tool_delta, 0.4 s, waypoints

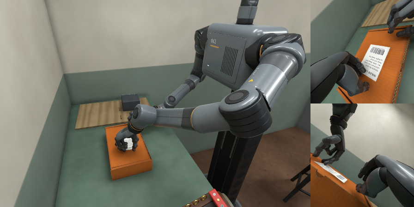R -111 535 744, -73 56 -38, -49 -83 -26, 16, tips 17 30 123, 25 62 124, 6 63 124, -13 40 67. L -110 552 577, 12 99 -3, 96 -12 -27, 27, tips 17 -26 123, 26 -69 125, 6 -68 124, -13 -40 66. Base. Camera 1495, 1 48 87, 100 -2 0

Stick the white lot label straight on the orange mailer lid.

R488485507502502499501t499500500i500500500m500500500r500500500 L522499504499500503499t500501500i500501500m500500500r500500500 B500500500
